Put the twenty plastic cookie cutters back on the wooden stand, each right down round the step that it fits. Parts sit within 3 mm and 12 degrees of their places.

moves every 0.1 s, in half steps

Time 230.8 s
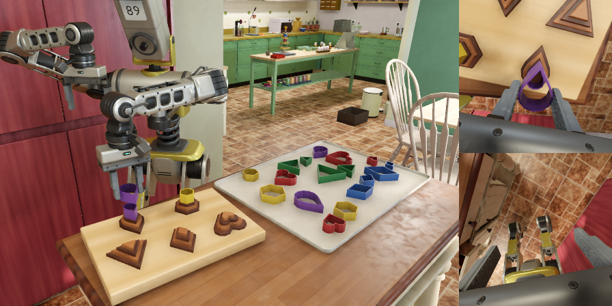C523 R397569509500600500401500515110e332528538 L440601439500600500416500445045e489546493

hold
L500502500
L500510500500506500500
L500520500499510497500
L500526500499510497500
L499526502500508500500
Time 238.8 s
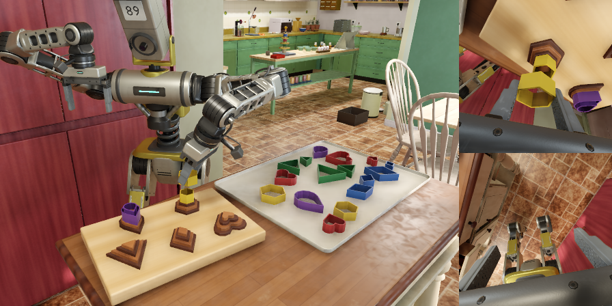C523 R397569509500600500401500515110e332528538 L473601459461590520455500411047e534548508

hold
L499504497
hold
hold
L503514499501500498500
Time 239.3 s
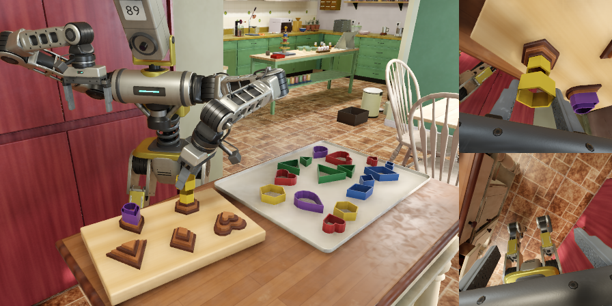C523 R397569509500600500401500515110e332528538 L472603457461590519455500411047e533548507

L503526499
L502532501
L502532501
L500532500
L500530500
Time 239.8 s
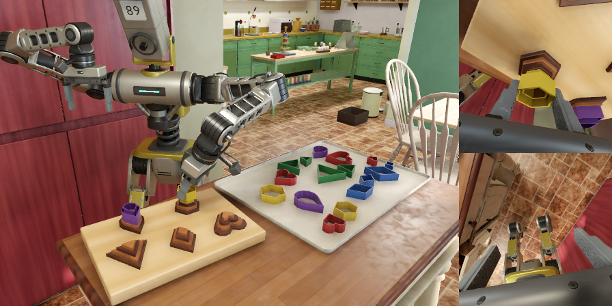C523 R397569509500600500401500515110e332528538 L473611457461590520455500411047e533551507

L500526500
L501520498
L501514498
L500508500500500500510
L500504500500500500506
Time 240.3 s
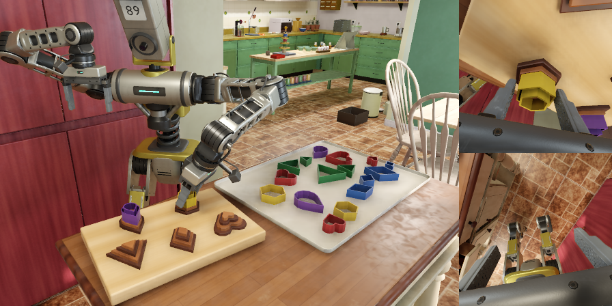C523 R397569509500600500401500515110e332528538 L473615457461590520455500411056e533554506

hold
L500500500
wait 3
L500490500
L500476500
L500454500
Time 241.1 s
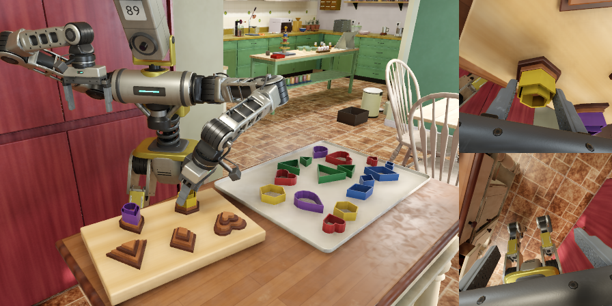C523 R397569509500600500401500515110e332528538 L473613457461590520455500411053e533553506

L509440500501500498500e499472506
L547450500497494492500e520474523
L588474502494488486518e541484540
L614496504493486483500e552498549
L618508504493486483500e550508549
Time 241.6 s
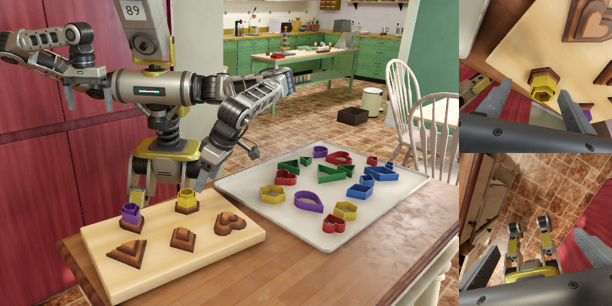C523 R397569509500600500401500515110e332528538 L489604458468594514462500408071e540548514

L619514502493484483500e544510546
L619516502493484481500e539512543
L619516502496484480500e532512540
L619516502496484480500e527512535
L619514502496484480500
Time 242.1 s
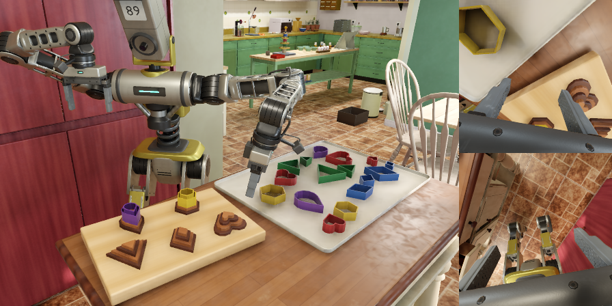C523 R397569509500600500401500515110e332528538 L517607458481598506474501403071e550552525

L621514503496484480500
L620516505496484480500
L619516502496486480500
L619514502497486479500
L619514502497484479500
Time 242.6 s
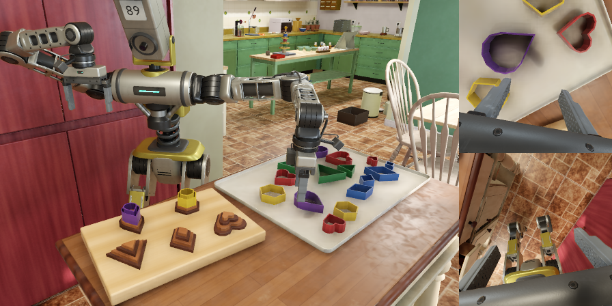C523 R397569509500600500401500515110e332528538 L552612459500600500490500401071e554556531

L618516504499484479500
L613516501498484481500
L598518501499488484500
L578520500500490487500
L549518499501494489500
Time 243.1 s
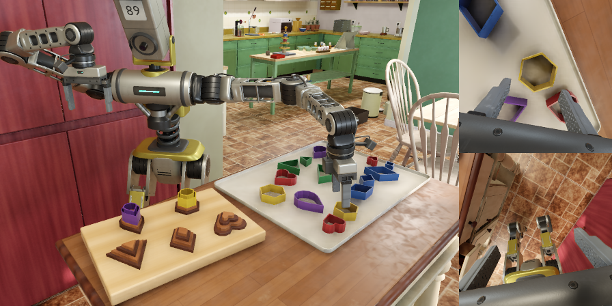C523 R397569509500600500401500515110e332528538 L580616460515599501503500400071e554558529

L527516500
L512508499499498497500
hold
L498500499
hold
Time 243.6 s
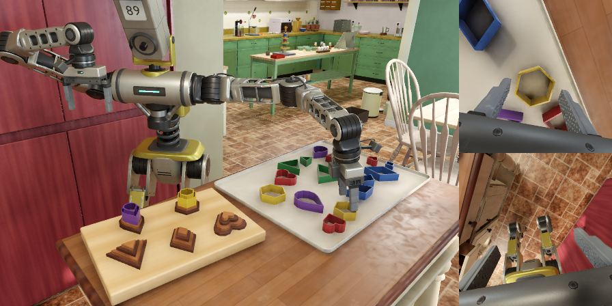C523 R397569509500600500401500515110e332528538 L583618460517598501505500400071e553559528

L500502500
L500510500
L498522499
L498532499
L498534499500502500500
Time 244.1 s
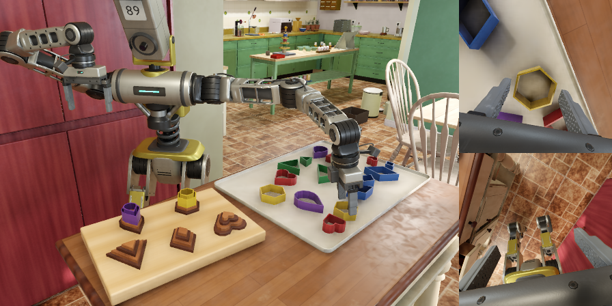C523 R397569509500600500401500515110e332528538 L583622460517598501505500400071e553560528

L500528500
L500520500
L500510500
hold
hold
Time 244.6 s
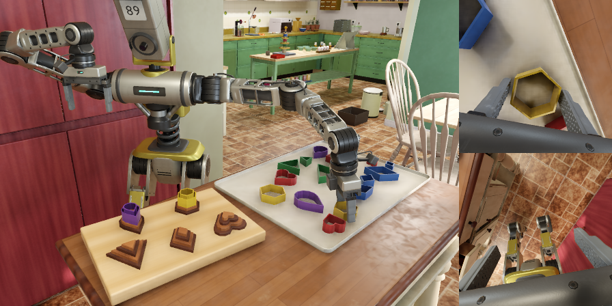C523 R397569509500600500401500515110e332528538 L583627460517598501504500400071e553561528

L500500500500500500484
hold
hold
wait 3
L500488500
L498474499
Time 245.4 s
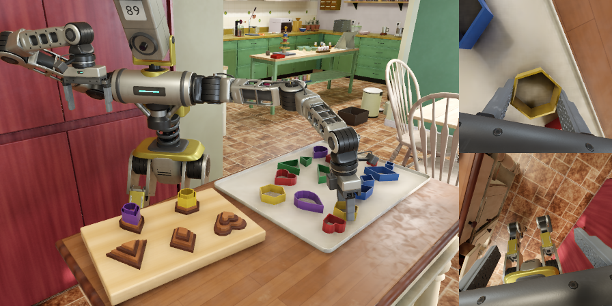C523 R397569509500600500401500515110e332528538 L583626460518598501504500400059e553561528

L491454500
L478438500500502500500
L445440500500508500500
L412452498500512500500
L393466497500514500500
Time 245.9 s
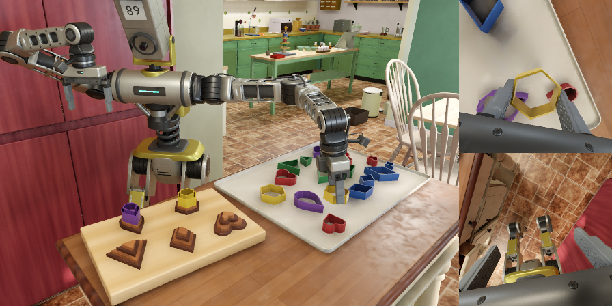C523 R397569509500600500401500515110e332528538 L572613459518598499499499400059e555558532

L388476497500514500500
L385482498502514501500e494482495
L384484497502516501500
L384484497501516503500
L385486495501516503500
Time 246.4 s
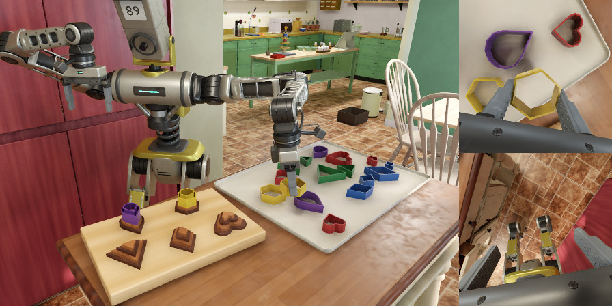C523 R397569509500600500401500515110e332528538 L542607459518598497485500401059e553555529

L386486496500514500500
L385484498500514500500
L384484497499516502500e465472458
L385484495499516502500e457468455
L385484498502516501500
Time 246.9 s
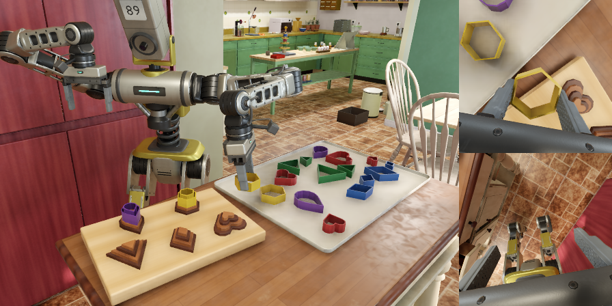C523 R397569509500600500401500515110e332528538 L511603458517598494471499404059e545548519

L385486498502516501500
L386486496500514500500
L388490497499514502500e435474455
L399498498499514502500e439480461
L417508497500512500500
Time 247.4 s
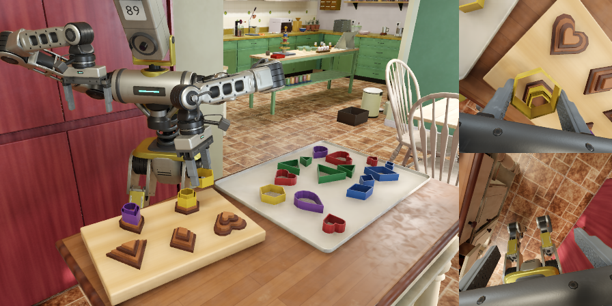C523 R397569509500600500401500515110e332528538 L481600457516598493458500409059e529542506

L447516499
L474518499499504502500
L492512498499502502500
hold
hold
